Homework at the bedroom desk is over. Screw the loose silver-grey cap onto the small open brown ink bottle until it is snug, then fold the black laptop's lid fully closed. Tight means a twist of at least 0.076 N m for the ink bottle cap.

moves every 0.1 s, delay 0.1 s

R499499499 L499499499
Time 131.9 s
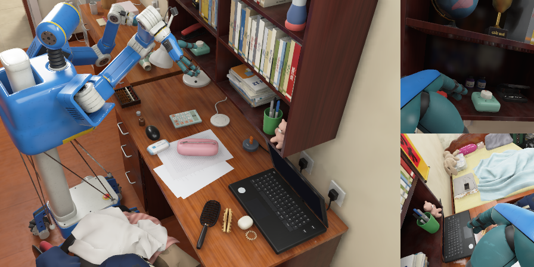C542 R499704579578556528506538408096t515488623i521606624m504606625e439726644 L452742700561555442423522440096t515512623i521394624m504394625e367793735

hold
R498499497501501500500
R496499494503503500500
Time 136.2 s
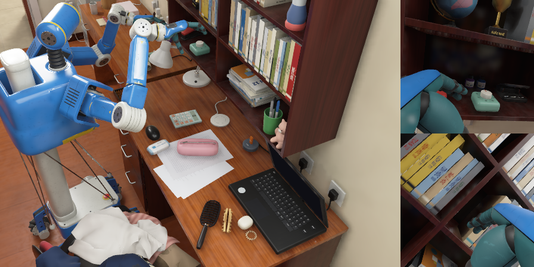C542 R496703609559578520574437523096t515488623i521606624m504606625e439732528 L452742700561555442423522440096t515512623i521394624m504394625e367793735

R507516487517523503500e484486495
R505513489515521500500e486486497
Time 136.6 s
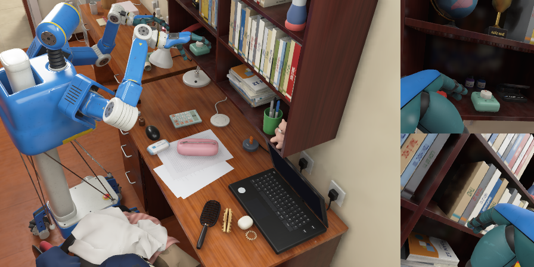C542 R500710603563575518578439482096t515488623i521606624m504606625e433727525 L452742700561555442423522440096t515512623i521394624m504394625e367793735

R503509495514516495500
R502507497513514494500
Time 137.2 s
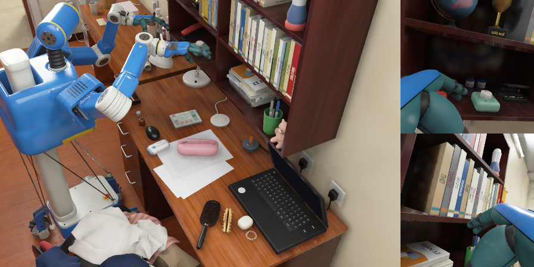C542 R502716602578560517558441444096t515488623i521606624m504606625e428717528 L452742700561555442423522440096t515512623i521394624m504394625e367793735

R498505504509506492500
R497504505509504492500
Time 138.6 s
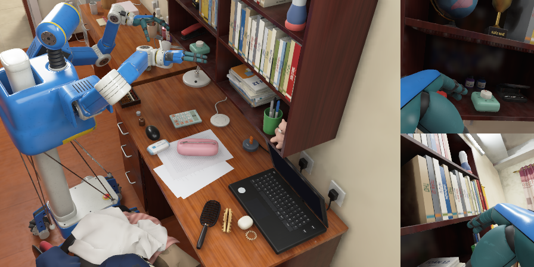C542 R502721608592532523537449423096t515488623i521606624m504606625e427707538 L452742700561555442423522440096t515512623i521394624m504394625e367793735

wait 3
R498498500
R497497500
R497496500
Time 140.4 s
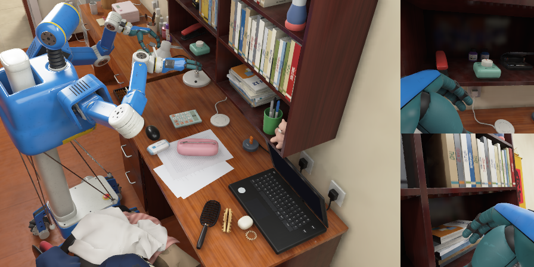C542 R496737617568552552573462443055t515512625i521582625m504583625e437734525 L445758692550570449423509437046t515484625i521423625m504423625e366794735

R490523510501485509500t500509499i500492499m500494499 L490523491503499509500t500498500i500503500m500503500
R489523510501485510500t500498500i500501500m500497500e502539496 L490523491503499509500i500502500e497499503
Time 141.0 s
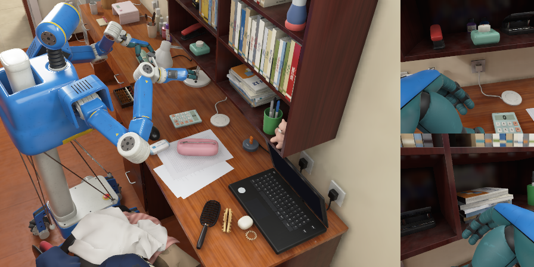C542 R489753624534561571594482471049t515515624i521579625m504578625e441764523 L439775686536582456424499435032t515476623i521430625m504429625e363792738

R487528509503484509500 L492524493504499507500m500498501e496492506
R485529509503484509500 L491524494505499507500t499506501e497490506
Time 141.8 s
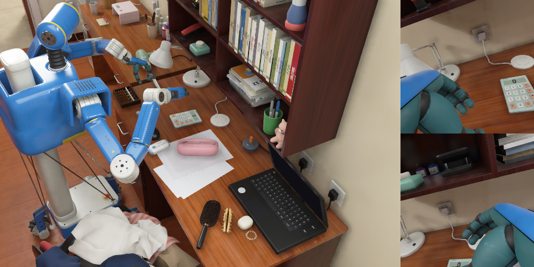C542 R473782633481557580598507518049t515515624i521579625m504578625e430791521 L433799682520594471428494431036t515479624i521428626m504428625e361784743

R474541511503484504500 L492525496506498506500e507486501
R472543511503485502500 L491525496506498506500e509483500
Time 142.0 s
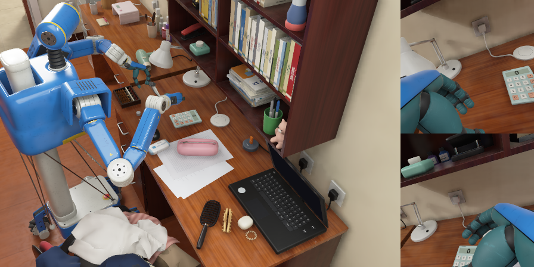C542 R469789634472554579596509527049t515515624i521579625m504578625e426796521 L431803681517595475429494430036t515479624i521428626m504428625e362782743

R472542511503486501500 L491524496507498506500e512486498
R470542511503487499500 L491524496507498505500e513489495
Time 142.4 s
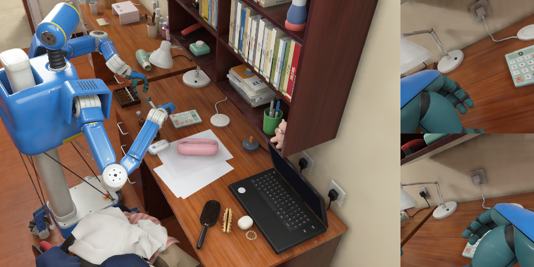C542 R455810640454550573587508549049t515515624i521579625m504578625e418805521 L427816679509599486432496427036t515479624i521428626m504428625e367776742

R471537511502491495500 L492521497506498504500e514491493
R473533511501493495500 L492519497505498504500e514491492
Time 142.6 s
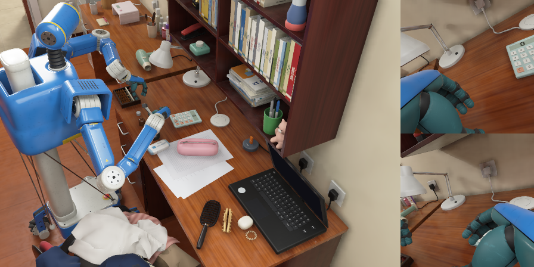C542 R449819642449550570583505556049t515515624i521579625m504578625e414808522 L425821679506599491434497425036t515479624i521428626m504428625e370774740

R475530511500494495500 L492518497505498504500e515490491
R480524509500495496500 L493515498505498503500e514491491
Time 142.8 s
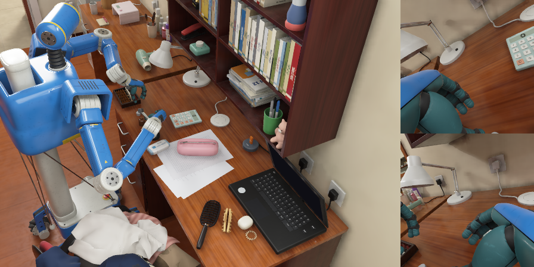C542 R443826644448552568580501560049t515515624i521579625m504578625e411811523 L424826678503600495435498424036t515479624i521428626m504428625e373772739

R485517506501497496500 L495510499504498502500e510494494
R491509503 L497505499e506498495
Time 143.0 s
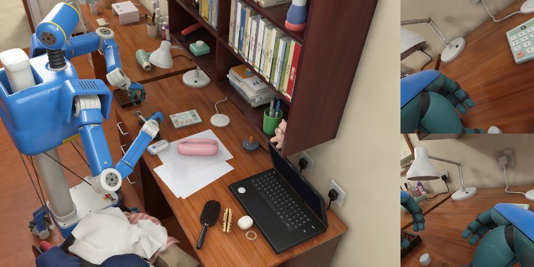C542 R439831646447553566578499563049t515515624i521579625m504578625e409813525 L423829678501600499436500423036t515479624i521428626m504428625e376770737

hold
L498499500
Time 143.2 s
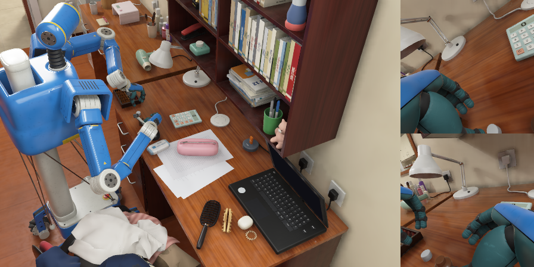C542 R438833647448553567578497563049t515515624i521579625m504578625e407814525 L422830678500600500437500423036t515479624i521428626m504428625e378769736

R499498501
hold
hold
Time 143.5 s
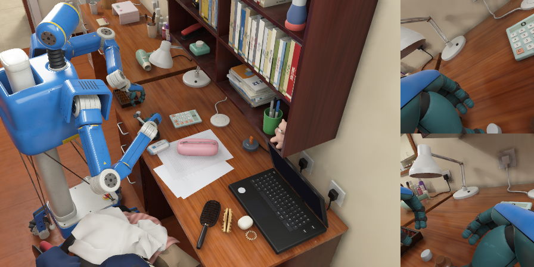C542 R438833647448553567578497563049t515515624i521579625m504578625e407814525 L422830678500600500437500423036t515479624i521428626m504428625e378769736

hold
L498498501
hold
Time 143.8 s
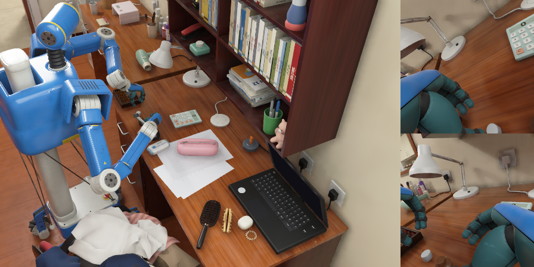C542 R438833647448553567578498563049t515515624i521579625m504578625e407814525 L422830678500600500437500423036t515479624i521428626m504428625e378769736

L498498500
hold
hold
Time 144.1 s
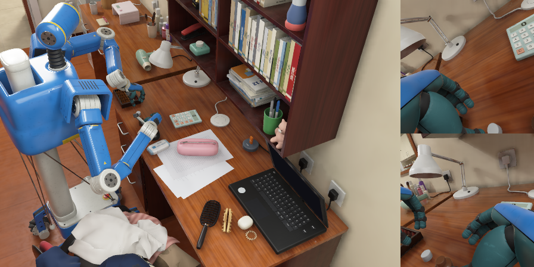C542 R438833647448553567578498563049t515515624i521579625m504578625e407814525 L422830678500600500437500423036t515479624i521428626m504428625e377769736

hold
R495506503 L499506500e503495498
R491513506 L499514499e506493496
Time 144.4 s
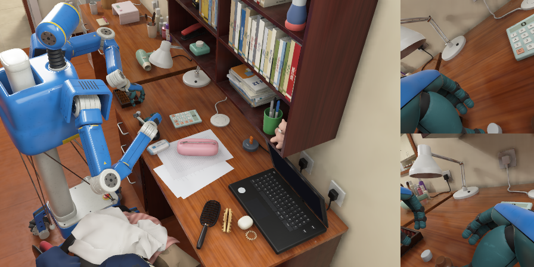C542 R438833647448553567578498563049t515515624i521579625m504578625e407814525 L422830678500600500437500423036t515479624i521428626m504428625e378769736

R488516510 L499520498e506501494
R487516513 L499523498
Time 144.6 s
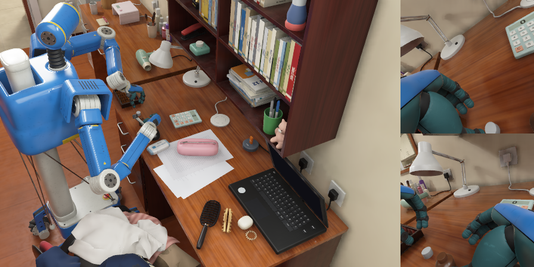C542 R437835648448553566578498563049t515515624i521579625m504578625e406816526 L422832678500600500437500423036t515479624i521428626m504428625e379768735

R487513514 L499523499
R488512514 L499520500500500500500
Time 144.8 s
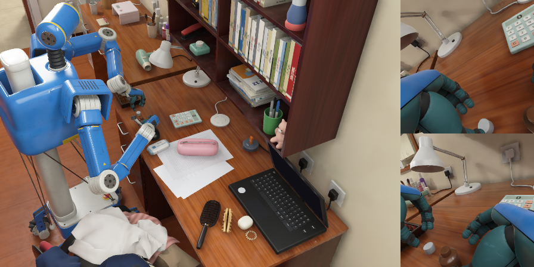C542 R434838650448553567578498563049t515515624i521579625m504578625e404819528 L422837677500600500437500423036t515479624i521428626m504428625e380770734

R489509512 L499516500
R491506509 L498511500
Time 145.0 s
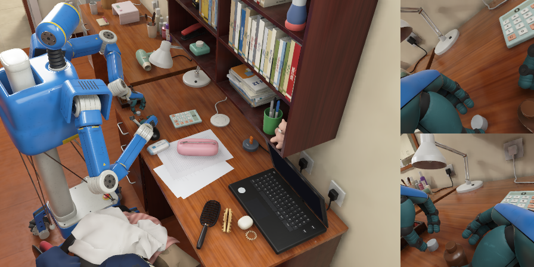C542 R431842654448553567578498563049t515515624i521579625m504578625e403821531 L422843677500600500437500423036t515479624i521428626m504428625e379773734

R495503505 L498505500
L499501500
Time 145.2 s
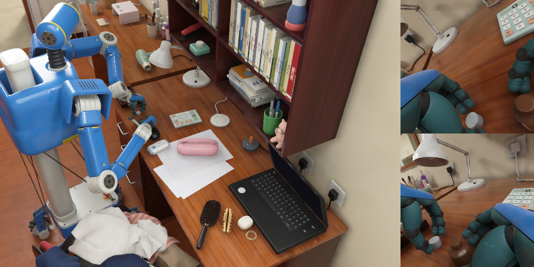C542 R430844656448553567578497563049t515515624i521579625m504578625e401823533 L422846677500600500437500423036t515479624i521428626m504428625e379775733

R499499500
hold
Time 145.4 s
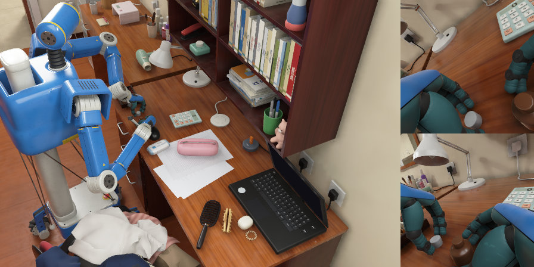C542 R429844656448553567578498563049t515515624i521579625m504578625e401824533 L422846677500600500437500423036t515479624i521428626m504428625e379775733

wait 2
R499499500
R500500500
hold
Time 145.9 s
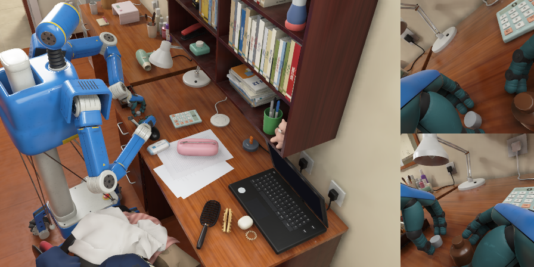C542 R429844656448553567578498563049t515515624i521579625m504578625e401824533 L422846677500600500437500423036t515479624i521428626m504428625e379775733

hold
R499498500
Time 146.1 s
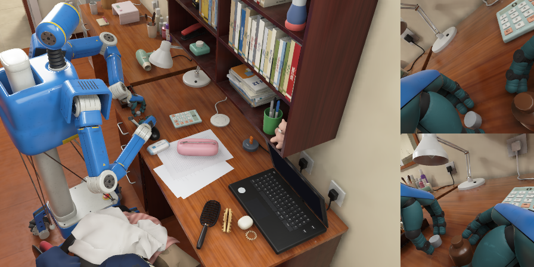C542 R429845656448553567578498563049t515515624i521579625m504578625e401824533 L422846677500600500437500423036t515479624i521428626m504428625e379775733

hold
Rt500512500i500489500m500489500 Lt500488500i500512500m500512500
hold
Rt500511500i500489500m500488500 Lt500488500i500513500m500513500
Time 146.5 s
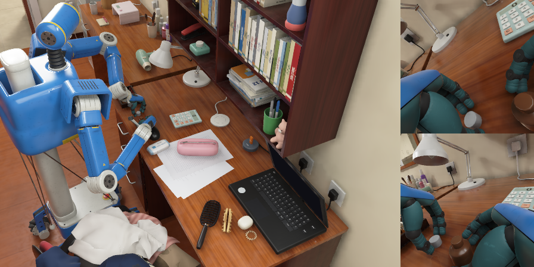C542 R429845656448553567578498563048t515515624i521579625m504578625e401824533 L422846677500600500437500423036t515478624i521428626m504428625e379775733

Rt500500499i500499500m499500500 Lt500499500m500503500
Rt501508498i500496499m500499499 Lt500496498i500504498m500502498
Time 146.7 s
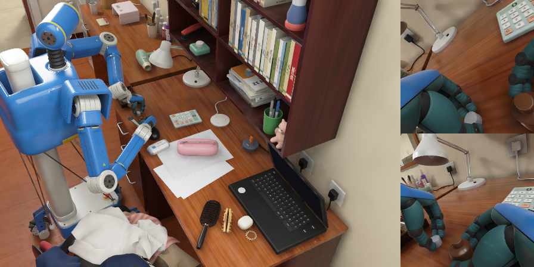C542 R429845656448553567578498563031t515524624i521570625m504569625e401824533 L422846677500600500437500423018t515470625i521437626m504437626e379775733

Rt501517495i500491497m500497498 Lt501486495i499508496m500504497
Rt502522494i499487496m501494498 Lt502478492i499511495m500506497
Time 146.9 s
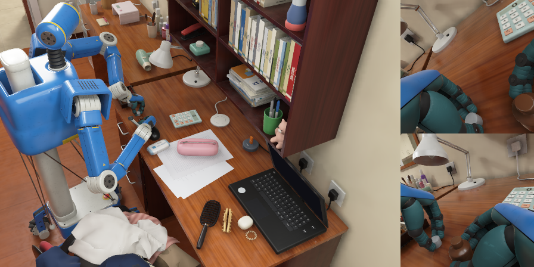C542 R429845656448553567578498563031t515524624i521569625m504569625e401824533 L422846677500600500437500423018t515472625i521440626m504438626e379775733

Rt502520494 Lt502483495i499509497m500505498
Rt502521494i499486496m500492498 L499493500500498500500
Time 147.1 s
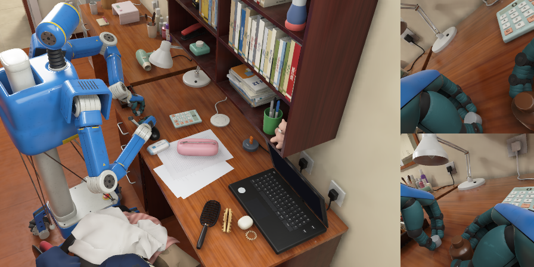C542 R429845656448553566578498563028t515526623i521569625m504569625e401824533 L422846677500600500437500423015t515469624i521440625m504438625e379775733

L499483500500496500500m501506498e503491500
L500473498500492500500i500510497e509483496
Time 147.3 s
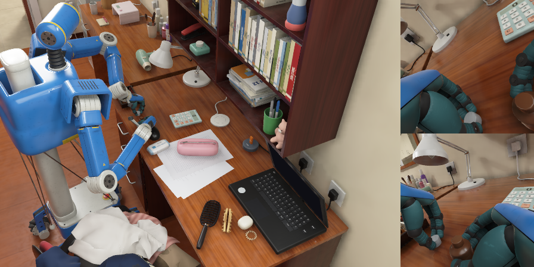C542 R429845656448553566578498563028t515526623i521569625m504568625e401824533 L422845677500600500438500422015t515469624i521439625m504438625e379775733

L501468493500487500500e517475490
L504472485500484500500e526473478
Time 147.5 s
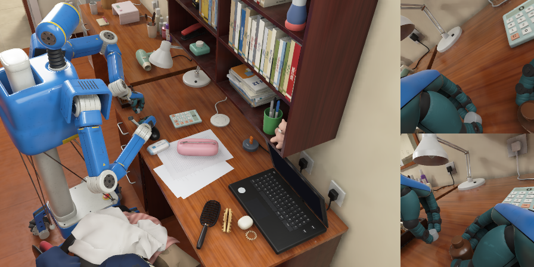C542 R429845656448553567578498563028t515526624i521569625m504568625e401823533 L422840677500600500442500419015t515469624i521439625m504438625e381771732

L507484476500483500500t501482494i499511496m500507497e531477468
L509492470500483500500t501484495i499510496e532482460
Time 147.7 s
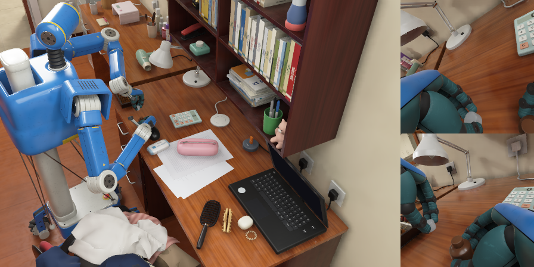C542 R429845656448553567578497563028t515526624i521569625m504568625e401824533 L423834674500600500452500412015t515469624i522439625m504438626e386766728

L510496468500483500500t501482494i499511496e529485458
L509497471500484500500t502480493i499512495m500508497e524485460
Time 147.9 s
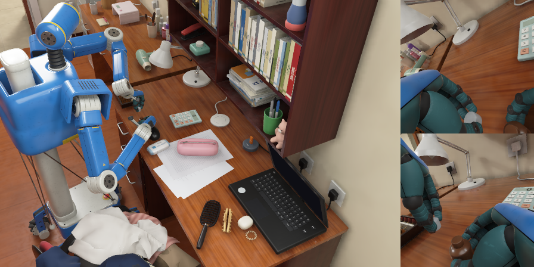C542 R429845656448553566578498563028t515526624i521569625m504568625e401824533 L425833668500600500464500407015t515469624i522440625m504438625e393762720

L507498477500486500500t502478492i499514495e517487468
L504498485500491500500e511490478
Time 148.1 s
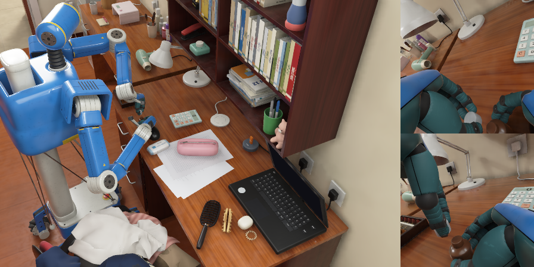C542 R430845656448553567578497563028t515526624i521569625m504568625e402824533 L427832661500600500476500403015t515469624i522440625m504438625e398758711

L501498493
Lt501481494i498512496
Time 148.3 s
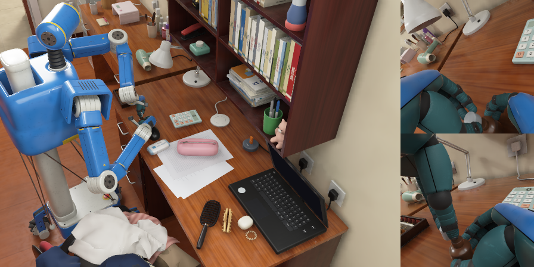C542 R430845656448553567578497563028t515526624i521569625m504568625e402824533 L429832657500600500483500401015t515469624i522440625m503438625e401756706

Lt501485496i499509497m501506498
hold
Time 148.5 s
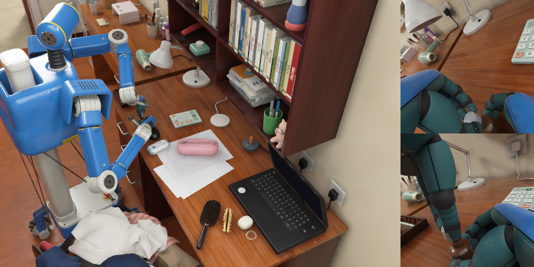C542 R429845656448553567578497563028t515526624i521569625m504568625e401824533 L429832657500600500483500401015t515469624i522440625m503438625e401756705

L499501500t501485495
L500506500e501499497
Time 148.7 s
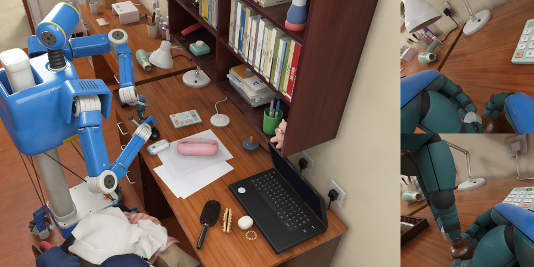C542 R429845656448553567578497563028t515526624i521569625m504568625e401824533 L429832657500600500483500401015t515469624i522440625m504438626e401756705

L500508500e502496495
L500507500e502495495
